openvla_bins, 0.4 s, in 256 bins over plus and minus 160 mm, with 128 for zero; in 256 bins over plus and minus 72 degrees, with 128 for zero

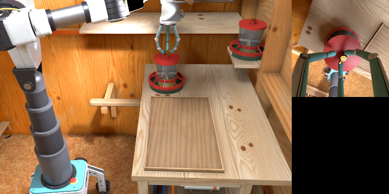R 107 -232 1468, 2 82 57, -8 57 -82, 30, tips 0 -21 200, 19 8 199, -19 12 200. Base. Camera 840, -2 -82 -57

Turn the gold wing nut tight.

128 128 128 128 124 125 58 128 122 128 133 134 128 124 129 128 128 128 128
